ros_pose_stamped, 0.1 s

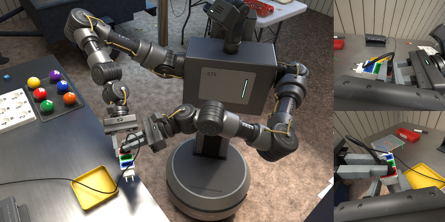R 530 -312 987, 78 35 -52, 41 -91 0, 41. L 532 -302 1030, 39 -86 -34, -91 -41 0, 13. Camera 1034 -77 1696, -71 -13 -69, -19 98 0
right_pose: {position: {x: 0.5304, y: -0.3119, z: 0.9872}, orientation: {x: -0.851, y: -0.183, z: -0.481, w: 0.103}}
right_gripper: {position: 0.0412}
left_pose: {position: {x: 0.5317, y: -0.3023, z: 1.0305}, orientation: {x: 0.688, y: -0.443, z: 0.482, w: 0.313}}
left_gripper: {position: 0.0130}

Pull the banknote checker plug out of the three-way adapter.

right_pose: {position: {x: 0.5299, y: -0.3122, z: 0.9875}, orientation: {x: -0.851, y: -0.183, z: -0.482, w: 0.102}}
right_gripper: {position: 0.0314}
left_pose: {position: {x: 0.5325, y: -0.3048, z: 1.0341}, orientation: {x: 0.705, y: -0.454, z: 0.457, w: 0.296}}
left_gripper: {position: 0.0001}
